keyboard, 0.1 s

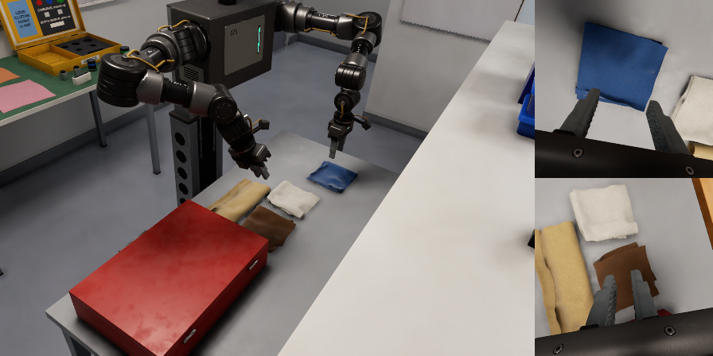R 33 730 987, 42 88 20, 78 -24 -58, 19. L 310 814 1265, -2 100 -3, -56 -3 -83, 58. Base. Camera 941, 4 60 80, 100 -7 0

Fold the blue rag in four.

L> d5 r1 w5 k1 z4
